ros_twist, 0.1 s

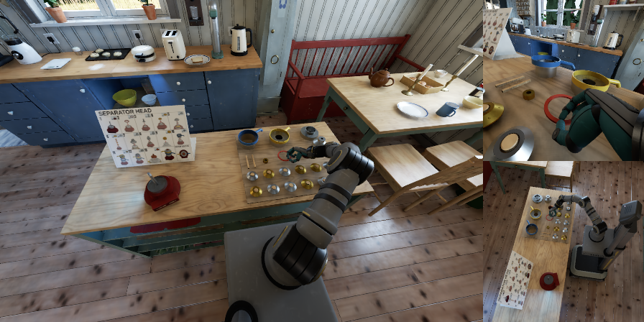R 515 -186 38, -12 58 -80, 98 20 -1, 0, tips 15 30 90, 17 44 92, 5 37 54. Base. Head -8 52. Camera 14 147 725, 61 -9 -79, -15 -99 0

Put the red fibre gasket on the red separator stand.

twist: {linear: {x: -0.010, y: 0.082, z: 0.048}, angular: {x: 0.00, y: 0.00, z: 0.09}}
gripper: {position: 0.000}
thumb: {thumb_x: 0.000, thumb_y: 0.000, thumb_z: 0.000}
index: {index_x: 0.000, index_y: 0.000, index_z: 0.000}
middle: {middle_x: 0.000, middle_y: 0.000, middle_z: 0.000}
cmd_vel: {linear: {x: 0.000, y: 0.000}, angular: {z: 0.00}}
head: {pan: 0.00, tilt: 0.00}
